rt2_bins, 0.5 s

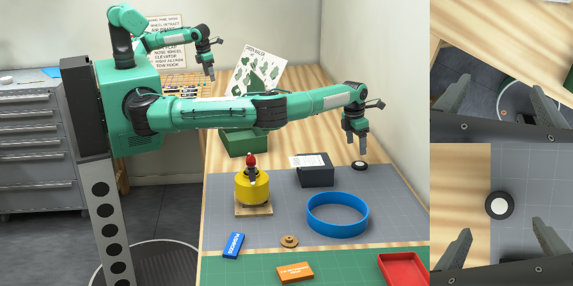R 781 -376 95, 13 -1 -99, -12 -99 0, 84. L 463 345 211, 14 1 -99, 0 -100 -1, 84. Base. Camera -66 -1524 809, 24 86 -44, 95 -31 -7

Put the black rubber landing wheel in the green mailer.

0 144 127 73 128 128 128 60 128 128 128 128 128 128 61 128 128 128
